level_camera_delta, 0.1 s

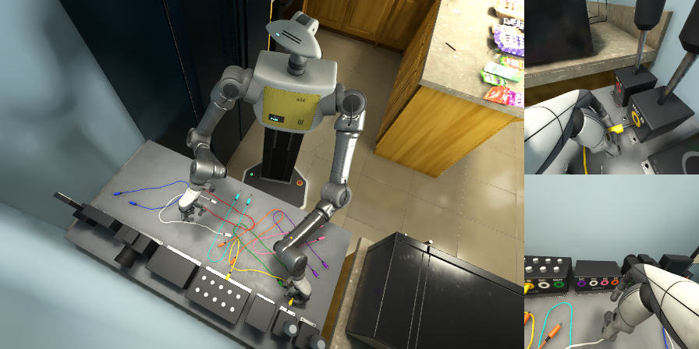R -242 1064 356, 22 93 -31, -82 0 -57, 10, tips 17 32 122, 18 70 124, 7 47 80, -11 44 71. L 169 1183 41, -41 85 -32, -86 -24 45, 0, tips 18 -41 122, 19 -64 123, 7 -49 67, -11 -47 60. Base. Camera 1229, 3 88 47, 100 -4 0

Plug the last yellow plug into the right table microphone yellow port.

R500500500500500500499t500500500i500500500m500500500r500500500 L500500500500500500501t494479490i504520488m500500500r500500500
